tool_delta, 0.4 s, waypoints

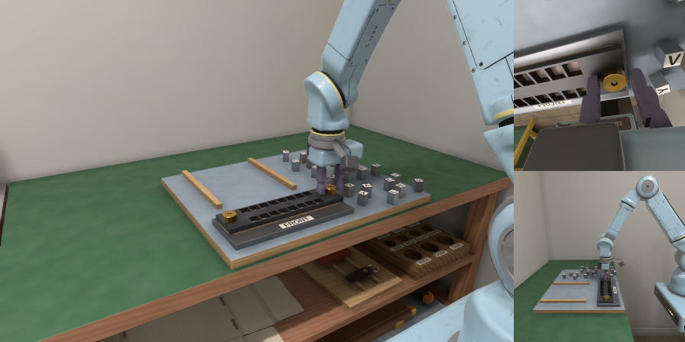R 132 304 670, 0 100 0, 88 0 47, 33. Camera 363, 0 37 93, 100 0 0

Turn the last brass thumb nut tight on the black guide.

R488506500500500398500
